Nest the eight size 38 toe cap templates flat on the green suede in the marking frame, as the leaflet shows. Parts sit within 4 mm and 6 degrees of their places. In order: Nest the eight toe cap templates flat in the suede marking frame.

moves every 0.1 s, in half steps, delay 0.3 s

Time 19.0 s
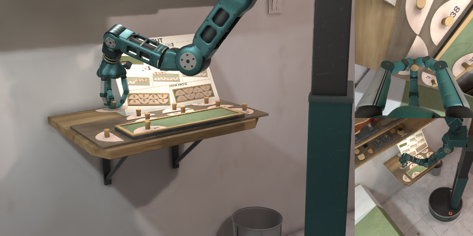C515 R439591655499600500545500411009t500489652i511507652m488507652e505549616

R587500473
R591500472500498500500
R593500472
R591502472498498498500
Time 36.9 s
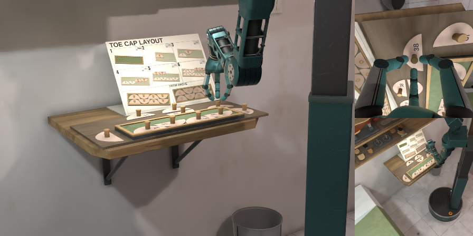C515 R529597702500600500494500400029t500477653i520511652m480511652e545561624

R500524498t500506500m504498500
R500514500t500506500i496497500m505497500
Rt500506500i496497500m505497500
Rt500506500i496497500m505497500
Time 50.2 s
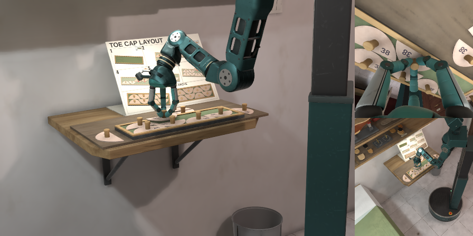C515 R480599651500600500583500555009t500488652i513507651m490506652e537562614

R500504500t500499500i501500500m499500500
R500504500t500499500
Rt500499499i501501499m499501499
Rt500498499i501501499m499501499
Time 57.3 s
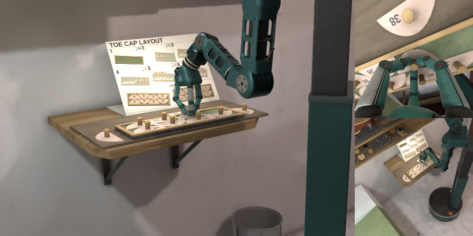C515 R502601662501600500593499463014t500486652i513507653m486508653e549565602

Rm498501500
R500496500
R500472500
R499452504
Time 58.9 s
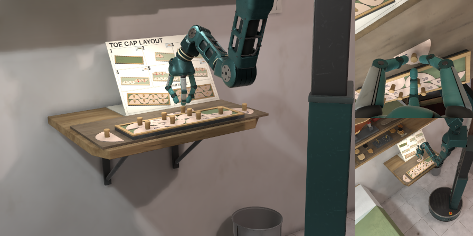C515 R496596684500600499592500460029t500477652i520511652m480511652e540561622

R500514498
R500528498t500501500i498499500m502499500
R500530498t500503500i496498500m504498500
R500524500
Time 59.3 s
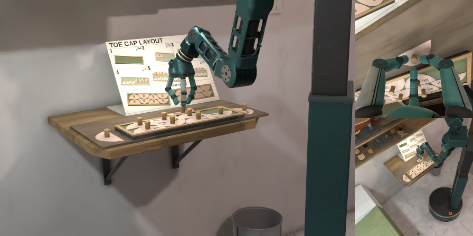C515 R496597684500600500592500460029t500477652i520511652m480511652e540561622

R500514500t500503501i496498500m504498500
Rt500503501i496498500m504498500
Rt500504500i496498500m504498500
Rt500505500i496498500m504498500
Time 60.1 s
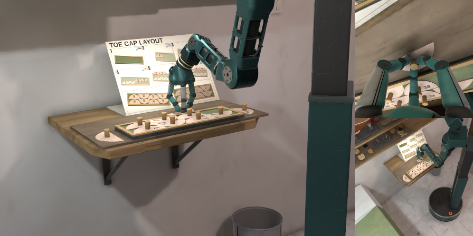C515 R496603684500600500592500460015t500484652i514508653m487508653e541562620

R502470500t500524484i468482475m532482475
R508460497t500527482i466481471m534480471
R527454492500502500500t500526483
R547454486500504500500t500525483i467481472
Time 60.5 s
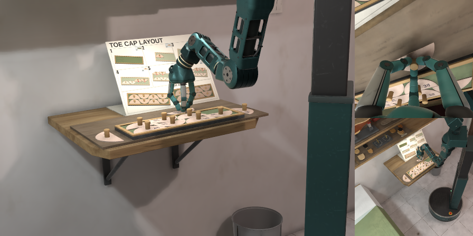C515 R496602684500600500592500460011t500487652i512507652m488507652e541562620

R564470480500504500500
R576490476500504500500
R578504476498504498500
R572512477498504498500
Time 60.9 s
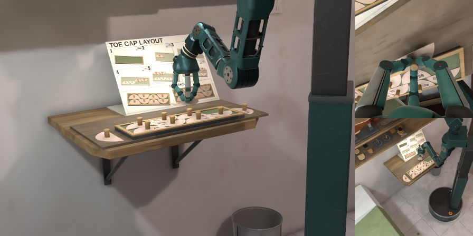C515 R501592682500600500591500459009t500488651i511507651m488507652e542562620

R551520485
R527524492500502498500
R512526496
R504524499
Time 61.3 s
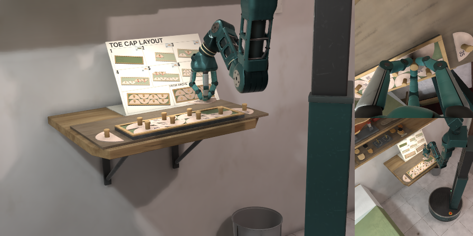C515 R518592677500600500590500456009t500488651i511507651m488507652e548564612

R500516500
R500510500
R500506500
hold
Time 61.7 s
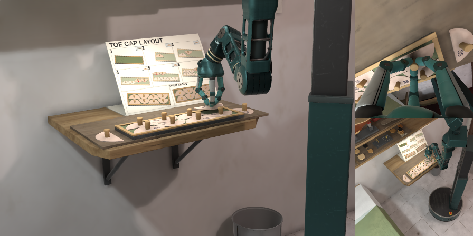C515 R521597676500600500589500455009t500488651i511507651m488507652e550565608

Ri467482473m534481471
Ri467482473m534481471
Ri467482473m534481471
Ri466482473m534481471
Ri466483473m534481471
R498502500498498500500i466483473m534481471
R498504500498496498500i466483473m534481471
R500506500i466483473m535481471
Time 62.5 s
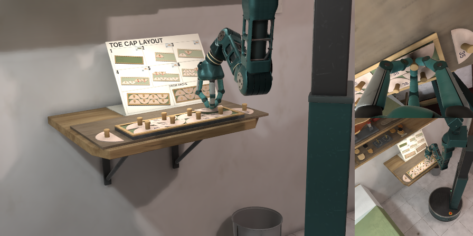C515 R521599676500600500589500455009t500488651i511507652m488507652e550565608

R500508500t500520488i472486479m529484478
R500506500t500508496i488494494m512493493
R500504500t500499500i500500501m500500501
Rt500499500i501500500m499501500
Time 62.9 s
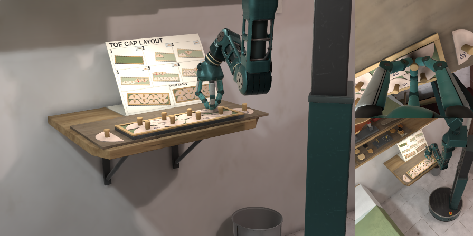C515 R521600676501600499590498457009t500488651i511507652m488507652e550565609

R500502500t500499499i501501499
Rt500499499i501501499m499501499
R500502500t500495499i504502499m496502499
Rt500492501i506504500m493504500
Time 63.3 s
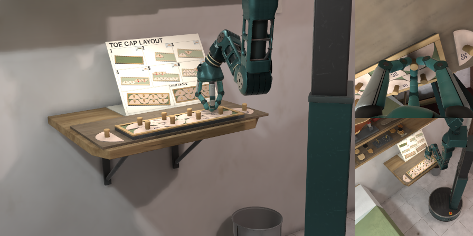C515 R521600676501600499590498457014t500485652i513508653m487508653e550565608

Rt500494501m494503500
R500496500t500496501i504502501
R500476500500500502500t500494501i506503501m495503501
R500448500502500502500
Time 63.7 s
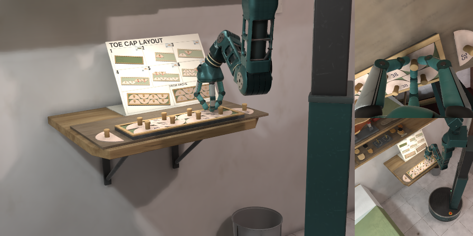C515 R521601676501600499590498457024t500479651i517510652m482510652e550565608

R503426494m497502500
R508416487
R515422476
R520434469
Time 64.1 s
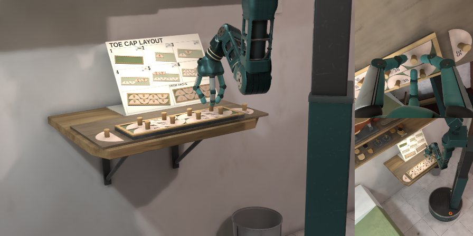C515 R521593676500600500590500457037t500473653i523513653m477513653e549565610

R519456473
R514476480
R507490489
hold
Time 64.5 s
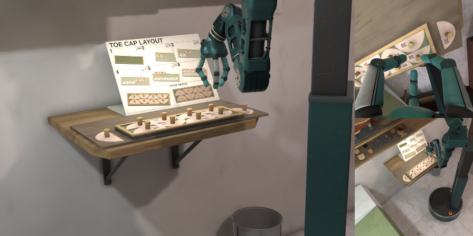C515 R525577671500600501590500457038t500473653i524514653m476514652e549564614

hold
hold
hold
hold
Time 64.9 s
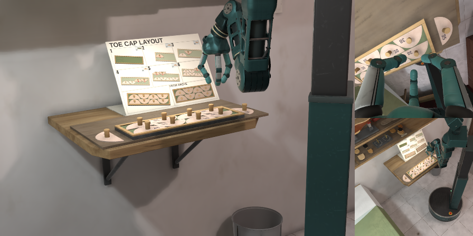C515 R526575669500600500590500457038t500473653i524514653m476514652e549564614

hold
hold
hold
hold
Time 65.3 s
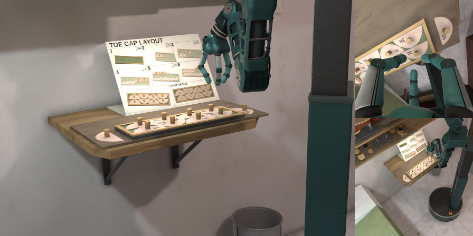C515 R526575669500600500590500457038t500473653i524514653m476514652e549564614

hold
hold
hold
hold
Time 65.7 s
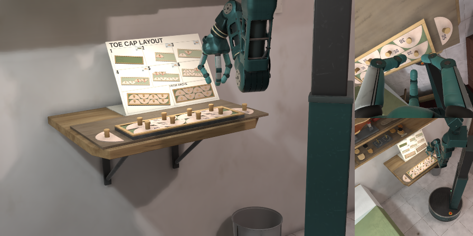C515 R526575669500600500590500457038t500473653i524514653m476514652e549564614

done
